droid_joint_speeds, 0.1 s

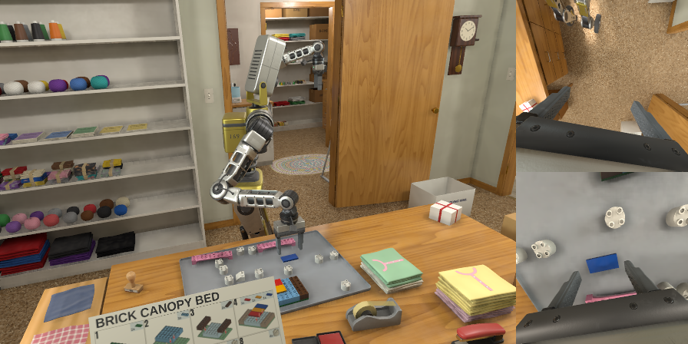R joints -40 22 45 117 -139 95 48, 145 -479 52, 1 -1 -100, -95 -30 0, 78. L joints -14 138 35 80 136 -106 19, 385 337 567, 0 0 -100, 0 100 0, 110. Torso joints 469. Base. Camera 48 -1600 795, -1 94 -35, 100 -1 -4

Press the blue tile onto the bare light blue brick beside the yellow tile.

[0.00, 0.00, 0.00, 0.00, 0.00, 0.00, 0.00, 0.29, 0.00, 0.00, 0.00, 0.00, 0.00, 0.00, 0.00, 0.00, 0.000, 0.000, 0.000, 0.00]
